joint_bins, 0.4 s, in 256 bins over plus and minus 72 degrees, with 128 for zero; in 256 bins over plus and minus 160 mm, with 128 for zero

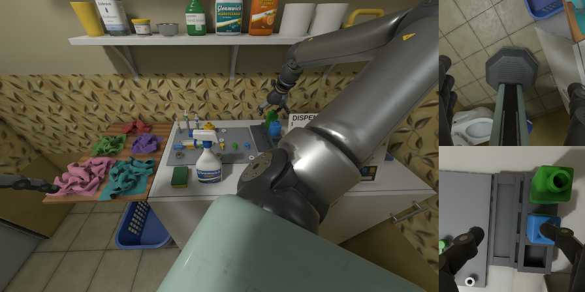R joints 36 139 -67 101 -43 21 -143, 203 -783 1024, 23 -29 -93, -76 -65 1, 64, tips 0 -42 145, 23 95 136, 0 40 147, -23 100 132. L joints 143 10 -117 95 -69 50 -98, 484 29 1132, 0 0 -100, 0 -100 0, 126, tips 0 76 145, 23 -74 147, 0 -74 147, -23 -74 147. Torso joints 672. Base. Head -61 42. Camera 93 -75 1405, 36 -64 -68, -87 -49 0

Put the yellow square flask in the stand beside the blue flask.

125 121 143 136 130 123 124 131 128 128 128 128 129 128 128 128 128 128 129 126 128 128 128 128 128 128 128 255 128 128 128 128 128 128 128 128 128 128 128 128 129 128 128 128 128 128
